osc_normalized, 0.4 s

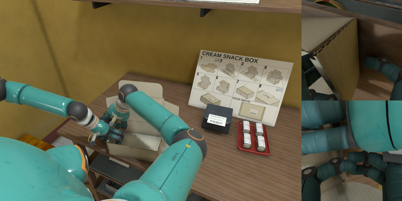R 480 112 76, 3 48 -88, -17 87 47, 0, tips 0 -2 122, 12 2 125, -12 2 125. L 448 86 20, 33 -33 -89, -3 93 -36, 36, tips 0 27 129, 12 -26 131, -12 -26 131. Base. Camera -14 -330 676, 72 36 -59, 42 -91 -4

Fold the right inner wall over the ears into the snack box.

[0.000, 0.000, 0.000, 0.000, 0.000, 0.000, 1.00, 0.000, 0.000, 0.000, 0.000, 0.000, 0.000, 0.000, 0.000, 0.000, -0.109, 0.041, 0.301, -0.013, 0.013, 0.014, 0.43, 0.000, 0.000, 0.000, 0.000, 0.000, 0.000, 0.000, 0.000, 0.000, 0.000, 0.000, 0.000]
